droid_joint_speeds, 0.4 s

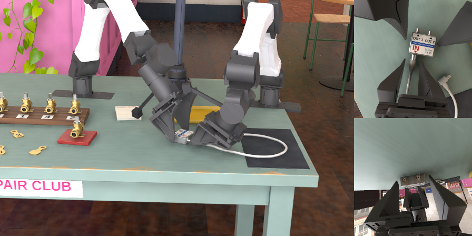R joints 41 24 107 8 73 -19, 395 38 816, 27 62 -73, -91 41 0, 75. L joints 14 42 80 63 63 78, 433 90 817, -17 -42 -89, -91 41 -2, 36. Camera 1857 145 1390, -94 -7 -34, -9 100 3

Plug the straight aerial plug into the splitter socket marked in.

[-0.01, -0.11, -0.02, 0.19, -0.02, -0.01, 0.00, 0.00, -0.01, -0.13, 0.24, 0.00, -0.04, 0.51]
